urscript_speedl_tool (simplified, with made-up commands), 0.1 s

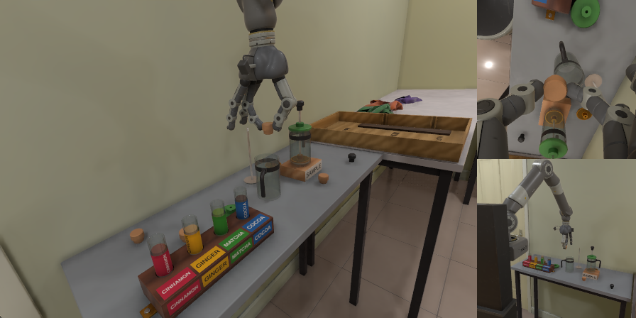R 59 141 601, 0 100 0, -82 0 58, 26, tips 0 -27 175, 30 95 176, 0 22 177, -30 95 176. Base. Camera 382, -4 36 93, 99 10 0

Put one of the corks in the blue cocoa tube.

speedl(in_tool([0.215, 0.008, 0.104, 0.01, -0.01, -0.20]), a=5)
rq_move(237)
set_thumb([0.000, 0.000, 0.000])
set_index([0.000, 0.000, 0.000])
set_middle([0.000, 0.000, 0.000])
set_ring([0.000, 0.000, 0.000])
set_base([0.000, 0.000, 0.00])
